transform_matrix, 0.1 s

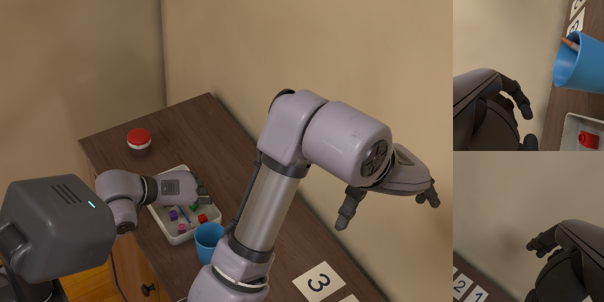R 604 -106 588, 1 2 -100, 100 9 1, 96, tips 15 -12 123, 26 105 124, 5 106 125, -16 106 122, -40 102 103. L 578 365 105, 60 30 -74, -71 62 -33, 8, tips 16 -30 109, 22 -63 110, 5 -43 74, -11 -40 66, -27 -38 60. Base. Camera 145 -460 1257, 36 58 -73, 86 -50 2
right matrix: -0.091 0.996 0.013 0.604 0.996 0.091 0.016 -0.106 0.015 0.015 -1.000 0.588; gripper: 0.096; thumb: 0.015 -0.012 0.123; index: 0.026 0.105 0.124; middle: 0.005 0.106 0.125; ring: -0.016 0.106 0.122; little: -0.040 0.102 0.103
left matrix: -0.362 -0.715 0.598 0.578 -0.727 0.618 0.299 0.365 -0.584 -0.327 -0.743 0.105; gripper: 0.008; thumb: 0.016 -0.030 0.109; index: 0.022 -0.063 0.110; middle: 0.005 -0.043 0.074; ring: -0.011 -0.040 0.066; little: -0.027 -0.038 0.060
base: 0.000 0.000 0.000

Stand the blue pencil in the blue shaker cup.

left matrix: -0.289 -0.821 0.493 0.574 -0.806 0.486 0.336 0.379 -0.516 -0.300 -0.802 0.098; gripper: 0.009; index: 0.023 -0.063 0.110; ring: -0.011 -0.041 0.066
